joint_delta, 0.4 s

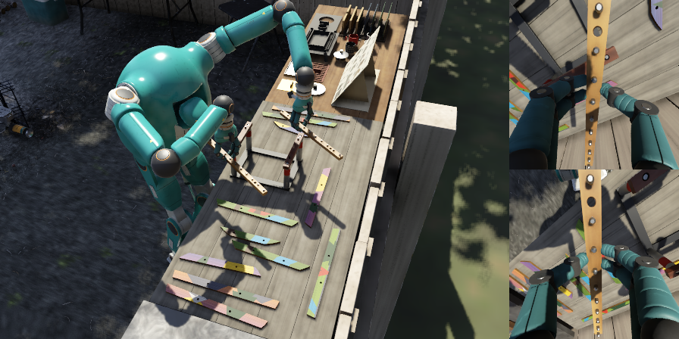R joints 87 39 -62 121 87 -100 22, 339 -36 955, 0 0 -100, 24 97 0, 13, tips 0 -15 144, 12 15 146, -12 15 146. L joints 124 74 -124 105 -68 61 118, 458 289 952, -1 0 -100, 25 97 0, 13, tips 0 15 145, 12 -15 146, -12 -15 146. Torso joints 469. Base. Camera 1257 -997 2134, -46 56 -69, 79 62 -2

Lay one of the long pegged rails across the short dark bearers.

R500501500502499500501487t500530482i500475488m500474487 L500500500501500500501487t500470483i500523489m500525488 B498498639
